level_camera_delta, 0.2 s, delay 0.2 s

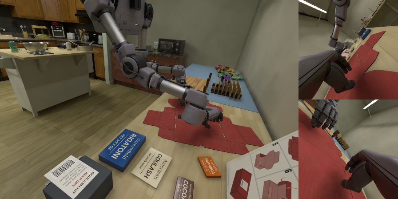R 340 383 563, 54 82 17, 52 -49 70, 28, tips 15 25 124, 22 68 126, 5 69 125, -13 69 122, -33 69 109. L 241 385 759, 17 82 -54, 27 49 83, 28, tips 15 -25 124, 22 -68 126, 5 -68 126, -13 -69 122, -33 -69 109. Base. Camera 1241, 3 44 90, 100 -7 0

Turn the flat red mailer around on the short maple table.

R483515501500500500499t500500499i500500500m500499500r500500500l500501500 L498515506500500500499t500500500i500500500m500500499r500500500l500500500
